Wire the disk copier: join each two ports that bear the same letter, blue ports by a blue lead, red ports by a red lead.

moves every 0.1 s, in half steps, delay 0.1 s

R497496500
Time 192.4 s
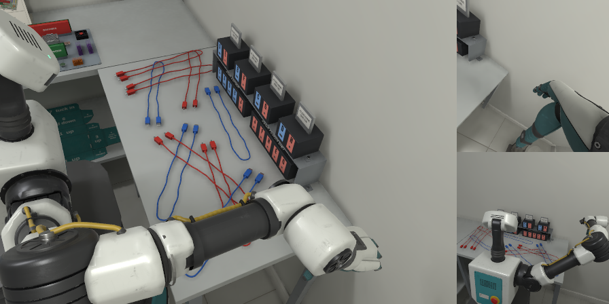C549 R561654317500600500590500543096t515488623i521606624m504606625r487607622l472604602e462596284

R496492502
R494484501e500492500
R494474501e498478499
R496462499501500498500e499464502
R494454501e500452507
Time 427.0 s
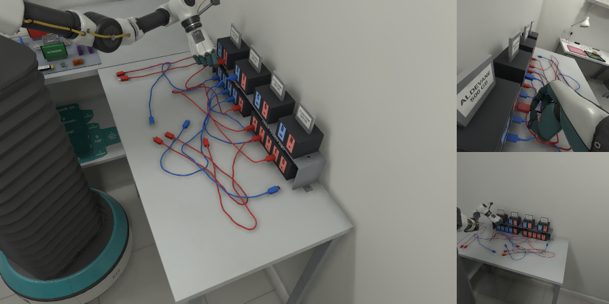C549 R501680507536593507527497404000t514537607i519552608m507545563r490543556l478542551e419634473

R486494493t504510495i502490494
R487494494t503507497i501493496
Rt503506497i501494496
hold
hold
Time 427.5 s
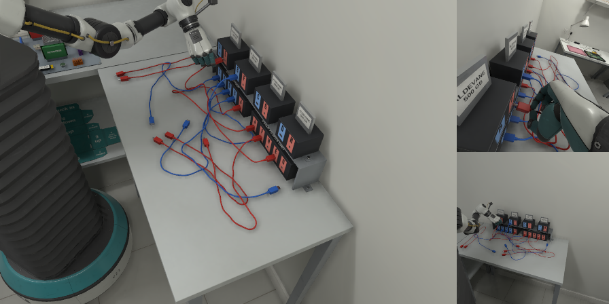C549 R499679506536593507527497404000t515536607i519551608m507545563r490543556l478542551e418637471

hold
hold
hold
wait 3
R500506500503500499500
R503516499
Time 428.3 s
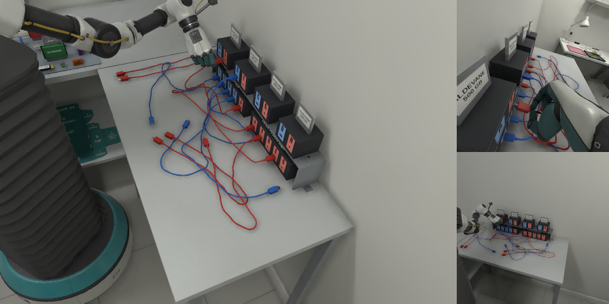C549 R499680506536593507527497404000t515536607i519551608m507545563r490543556l478542551e418637471

R503512499503502499500
R502502501
R502496501501500498500
R502496501
R502496501
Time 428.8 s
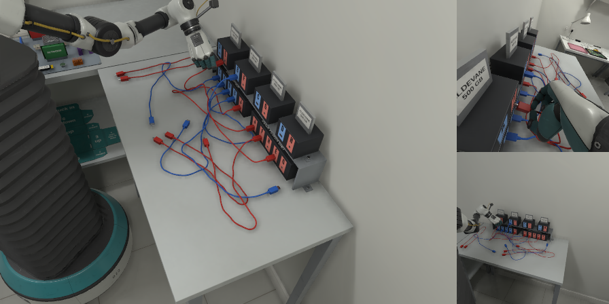C549 R501682507537593509526499403000t515536607i519551608m507545563r490543556l478542551e418636471

R505494503t503507497i501493496
R506494502t504508496i502492495
R506492502t504510495i502491494
hold
R505488503t504512494i503490493
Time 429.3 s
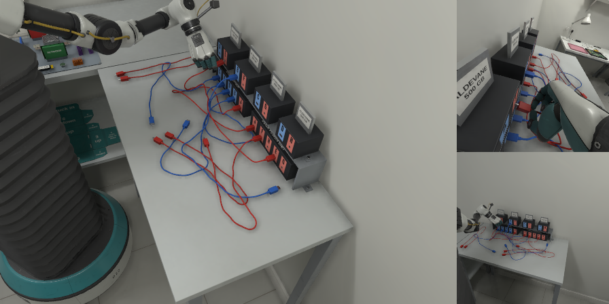C549 R501683507537593509526499403000t515537607i519551608m507545563r490543556l478542551e419635472

R505484503i503489492
R505482503
R506480502
R506482502
hold
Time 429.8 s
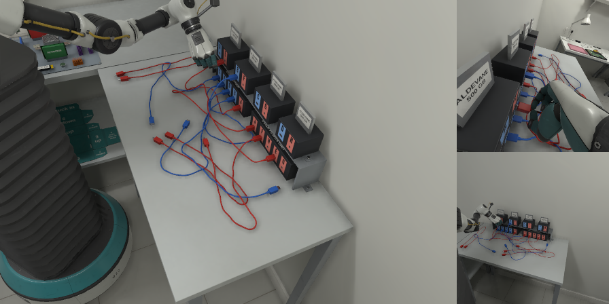C549 R501681507537593508526498403000t514537607i519551608m507545563r490543556l478542551e419634472

R505488503
hold
hold
hold
R499490502
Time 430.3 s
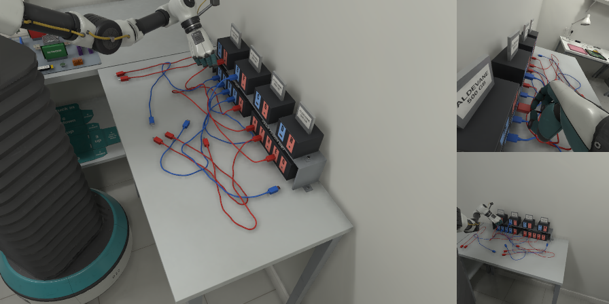C549 R501680507536593508526498403000t514537607i519551608m507545563r490543556l478542551e419634472

R492490497
R487492494
R486496493
R486494496t504509495i502492495
Rt504508496i502493496
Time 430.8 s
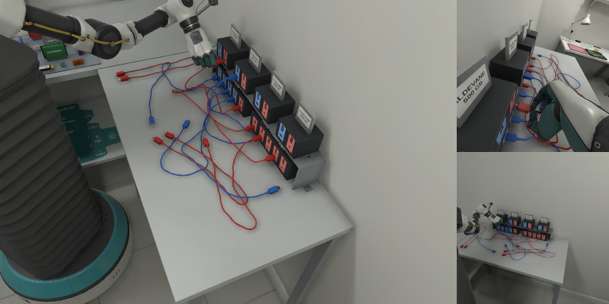C549 R500680506537592509526499404000t515537607i519551608m507545563r490543556l478542551e418637470

Rt503506497i501494497
Ri500494496
hold
hold
hold
